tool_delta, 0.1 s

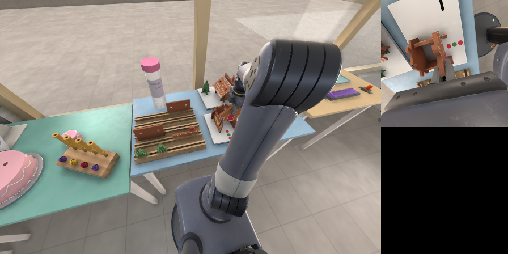R 225 489 474, 0 100 0, 20 0 -98, 8. Base. Head -14 53. Camera 668, 0 80 60, 100 0 0

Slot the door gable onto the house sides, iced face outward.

R500500505500500500497 B500500500
